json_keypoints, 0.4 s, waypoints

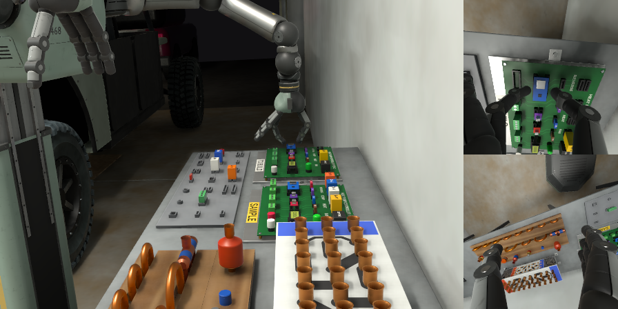R 404 -358 375, 0 0 -100, 0 100 0, 126, tips 0 -75 145, 23 74 147, 0 74 147, -23 74 147. L 508 493 57, 0 0 -100, 96 28 0, 32, tips 0 26 145, 23 -103 129, 0 -24 146, -23 -102 129. Base. Camera 929 -999 448, -37 89 -27, 93 37 -6
{"right": {"points": [404.4, -357.4, 494.5, 404.1, -430.7, 374.7, 404.2, -284.6, 374.4], "thumb": [0.0, -75.3, 145.1], "index": [23.0, 73.7, 146.7], "middle": [0.0, 73.7, 146.7], "ring": [-23.0, 73.7, 146.7]}, "left": {"points": [508.0, 493.0, 177.1, 533.4, 500.1, 57.2, 483.5, 485.7, 57.0], "thumb": [0.0, 25.8, 144.7], "index": [23.0, -102.6, 128.9], "middle": [0.0, -23.9, 146.3], "ring": [-23.0, -102.3, 129.5]}, "base": [0.0, 0.0, 0.000]}

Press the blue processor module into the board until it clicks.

{"right": {"points": [404.6, -357.6, 494.5, 404.3, -430.8, 374.6, 404.3, -284.7, 374.5], "index": [23.0, 73.6, 146.8], "middle": [0.0, 73.6, 146.8], "ring": [-23.0, 73.6, 146.8]}, "left": {"points": [508.1, 492.7, 177.0, 529.0, 498.5, 57.1, 488.2, 486.8, 57.0], "thumb": [0.0, 20.7, 144.7], "index": [23.0, -102.2, 129.5], "middle": [0.0, -18.6, 146.3], "ring": [-23.0, -102.0, 129.7]}}
